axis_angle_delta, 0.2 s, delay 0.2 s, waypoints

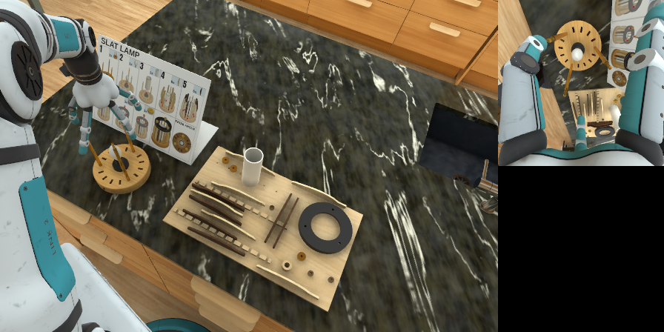R 417 496 257, 0 0 -100, 69 -72 0, 156, tips 0 -86 147, 110 -36 132, 50 70 147, -50 69 147, -112 -36 130. Base. Camera 191 -143 954, 45 32 -83, 66 -75 7

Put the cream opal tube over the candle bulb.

position: 4.0 -4.4 -0.6; rotation: -0.01 0.01 -1.00 7.9; gripper: 13.8; thumb: 0.0 0.9 0.0; index: 0.2 -0.1 -0.2; middle: -0.6 -0.9 0.0; ring: 0.6 -0.9 0.0; little: -0.1 0.0 -0.1
base: -0.1 0.0 0.0
